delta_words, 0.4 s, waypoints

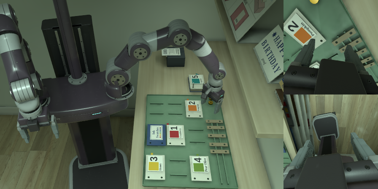R -382 813 655, 0 100 0, -98 0 -18, 94. L 311 1029 998, -1 100 1, 62 2 -78, 74. Base. Camera 1122, -2 69 73, 100 3 0

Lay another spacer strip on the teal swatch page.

R right 0 tipaway 0 L right 13 down 17 near 151 tipnear 1 cw 29 B500500500
